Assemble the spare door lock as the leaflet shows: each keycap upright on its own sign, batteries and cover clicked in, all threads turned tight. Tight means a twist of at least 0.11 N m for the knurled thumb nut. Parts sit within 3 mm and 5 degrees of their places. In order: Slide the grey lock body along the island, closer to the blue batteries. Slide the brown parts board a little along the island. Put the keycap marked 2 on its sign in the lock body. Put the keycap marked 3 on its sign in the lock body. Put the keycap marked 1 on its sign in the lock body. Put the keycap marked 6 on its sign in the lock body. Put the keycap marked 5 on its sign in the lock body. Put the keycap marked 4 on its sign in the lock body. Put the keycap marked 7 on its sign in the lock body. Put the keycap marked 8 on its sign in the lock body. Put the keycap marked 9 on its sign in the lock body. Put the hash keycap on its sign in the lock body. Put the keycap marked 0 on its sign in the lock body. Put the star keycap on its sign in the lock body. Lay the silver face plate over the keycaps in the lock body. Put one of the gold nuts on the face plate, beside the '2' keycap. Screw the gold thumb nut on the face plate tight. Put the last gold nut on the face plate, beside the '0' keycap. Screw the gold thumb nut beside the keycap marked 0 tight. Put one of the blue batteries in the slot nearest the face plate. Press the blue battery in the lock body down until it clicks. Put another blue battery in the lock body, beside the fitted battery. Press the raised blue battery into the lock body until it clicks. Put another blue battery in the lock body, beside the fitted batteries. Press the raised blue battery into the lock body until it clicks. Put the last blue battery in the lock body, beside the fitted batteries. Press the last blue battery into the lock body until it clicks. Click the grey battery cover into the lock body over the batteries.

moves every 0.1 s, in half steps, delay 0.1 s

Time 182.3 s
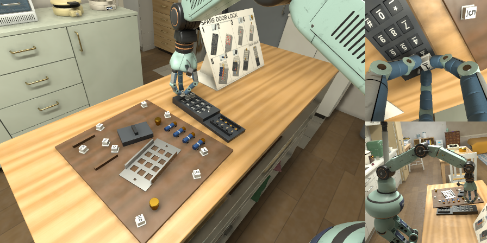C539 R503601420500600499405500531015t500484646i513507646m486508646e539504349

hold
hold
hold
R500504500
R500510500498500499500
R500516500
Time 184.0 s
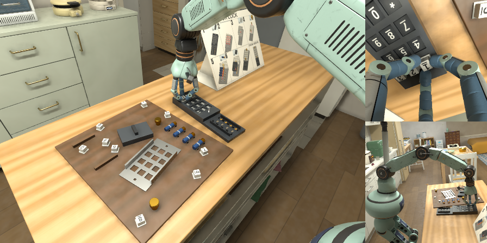C539 R504608421500600500405500532015t500483646i513506646m487507645e539508350

hold
R500504500
R500506500
R500504500
hold
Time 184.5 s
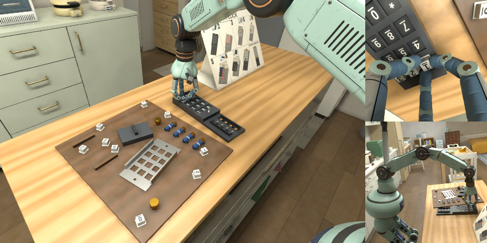C539 R504608421500600500405501532015t500483646i513507646m486507646e539508350

hold
Rt500503499i498498499m502498499
Rt500499500i500499500m500499500
Rt500498500i502501500m498501500
Rt500497500i503502500m497501500
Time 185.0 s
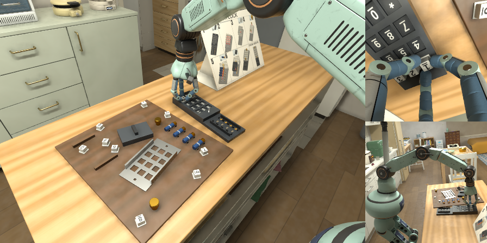C539 R504608420500600500405501532017t500482646i514507646m486508646e539508350

Rm498501500
hold
R500500500i502501500m499501500
Ri502501500
R500492500t500499500i502501500m499502500
R500478500
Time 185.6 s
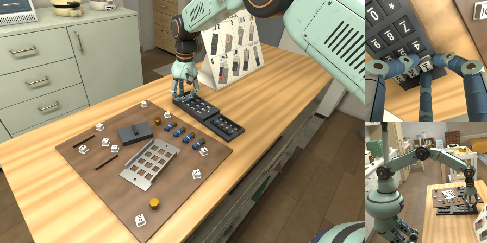C539 R504608420500600499405501532023t500480646i517509646m483509646e539508350

R497462495i501501500m499501500
R490450487500502500500
R471456466500504500500
R450478438500506500500
R432494415500508500500
